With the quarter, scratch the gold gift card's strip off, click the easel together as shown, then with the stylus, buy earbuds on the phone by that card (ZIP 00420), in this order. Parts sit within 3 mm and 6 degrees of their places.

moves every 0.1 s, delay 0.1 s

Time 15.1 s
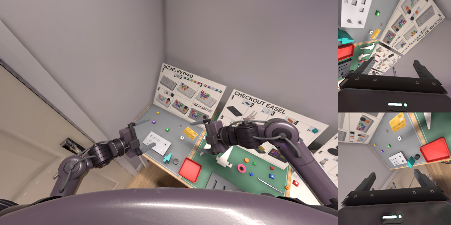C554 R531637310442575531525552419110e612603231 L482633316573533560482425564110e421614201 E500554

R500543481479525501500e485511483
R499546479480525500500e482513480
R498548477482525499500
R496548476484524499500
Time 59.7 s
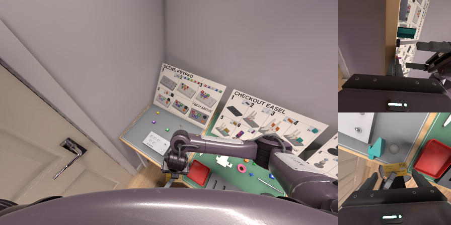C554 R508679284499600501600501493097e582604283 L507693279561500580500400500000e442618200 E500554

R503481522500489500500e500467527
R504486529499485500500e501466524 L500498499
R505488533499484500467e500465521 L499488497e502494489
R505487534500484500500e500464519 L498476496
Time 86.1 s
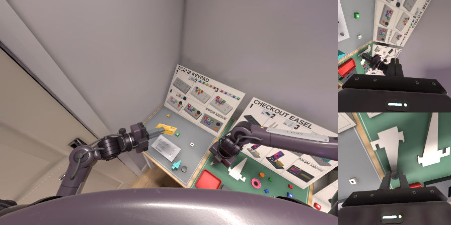C554 R564682299500600500564500423023e620573269 L496626314586522546500409542000e422618210 E500554

hold
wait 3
R499499500500499500500
R498499500
R499499500500500500500
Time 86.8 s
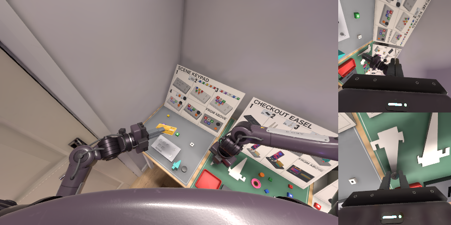C554 R564682299500600500565500424023e620573269 L496626314586522546500409542000e422618210 E500554

hold
hold
R499506499
R499511499
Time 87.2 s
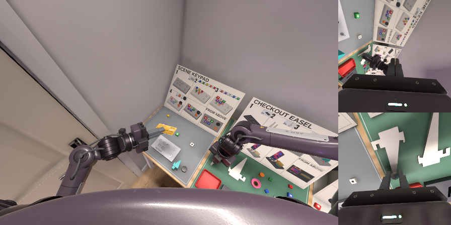C554 R563682299500600500565500424023e620573270 L496626314586522546500409542000e422618210 E500554

R499511499
R499507500500501500500
R500503499
R500500499500500500510
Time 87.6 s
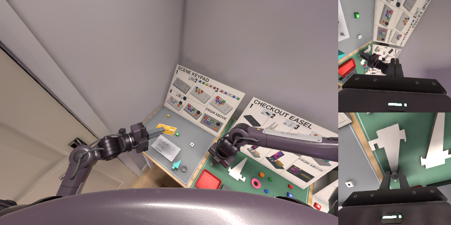C554 R563686299500600500564500423023e619576270 L496626314586522546500409542000e422618210 E500554

R499499499500500500507
hold
hold
R500500499
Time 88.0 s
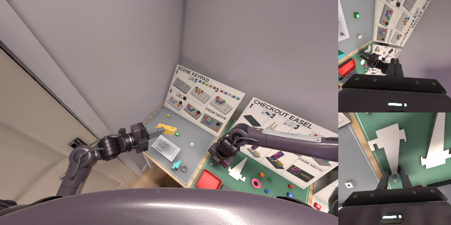C554 R563687299500600500564500423033e619576270 L496626314586522546500409542000e422618210 E500554

R500501499
R500502499
hold
hold
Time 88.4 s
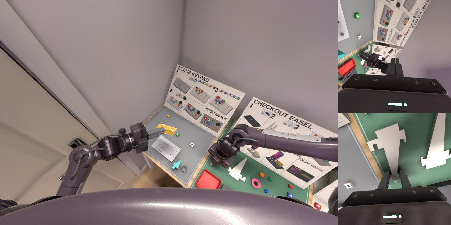C554 R563687299500600500564500423030e619576270 L496626314586522546500409542000e422618210 E500554

R499499500500500500470
hold
hold
R500500499
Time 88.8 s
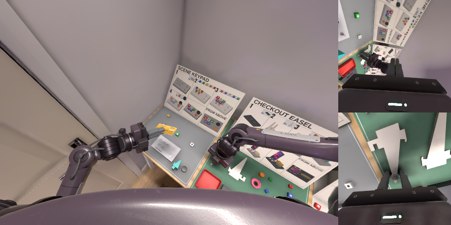C554 R563687299500600500564500423025e619576271 L496626314586522546500409542000e422618210 E500554

hold
hold
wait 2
R499488499501499500500 L508500509515500500500
R497476500501497502500 L516500516527499500500
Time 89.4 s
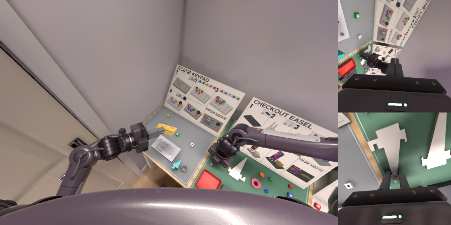C554 R563687299500600500564500423023e619576271 L496625315586520547500408539000e422618210 E500554

R492469503503491506500 L512500511519499499500
R486467505506485510500
R481465508510480514500 L499499499501500500500
R478465508512476516500
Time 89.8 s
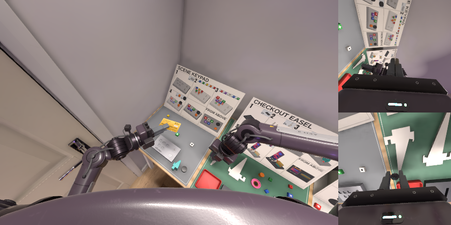C554 R559673301488599506576513436023e623570265 L500626319586509551500402517000e425620211 E500554

R477464509515475516500
R478464510517476516500
R478464509518476515500
R478464509520477514500
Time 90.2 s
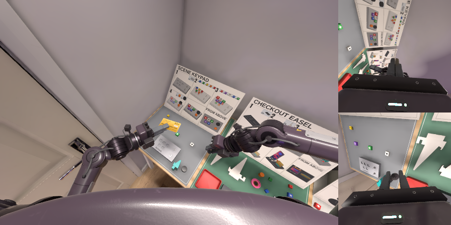C554 R550659305464592517586540469023e630562253 L500626319586509551500402517000e426620211 E500554

R478465509522479513500
R479465508523480512500
R479465508525481512500
R480466508526482512500
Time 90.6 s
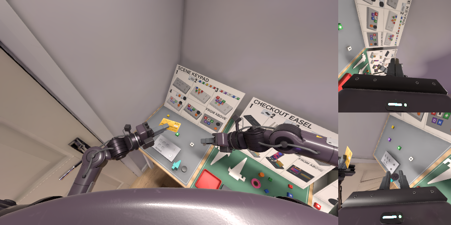C554 R540642310437572529577560520023e632557244 L500626320586509551500402517000e426620211 E500554

R480466508527484511500
R480467508529486510500
R480468507529487509500
R480469507530489509500
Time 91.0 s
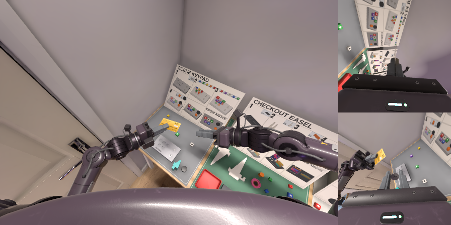C554 R531627313419545537558554561023e633555240 L500626320586509551500402517000e425620211 E500554

R480472508531491509500
R479476508530493509500
R476483507525495507500e494517524
R473491506519498505500e492519527
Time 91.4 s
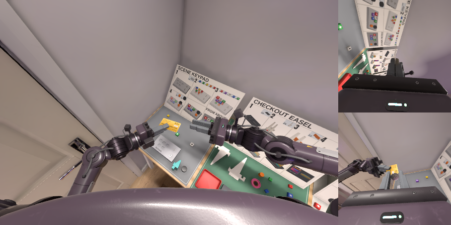C554 R522615317409516539542527587023e632559245 L500626320586509551500402517000e425620211 E500554

R469499507511499503500e489521530
R467507505504500501500
R471511505
R478512504
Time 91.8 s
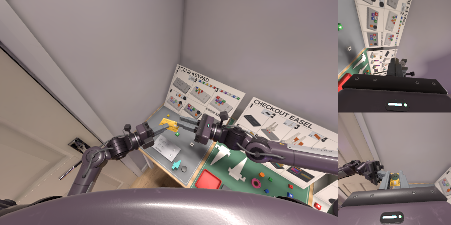C554 R509616320408507540540516590023e627568257 L500625319586509551500402517000e426620211 E500554

R488507501
hold
hold
hold
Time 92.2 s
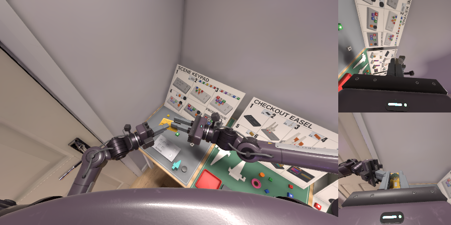C554 R505619321409507540540516590023e624572262 L500625319586509551500402517000e426620211 E500554

R499499499
hold
hold
hold
hold
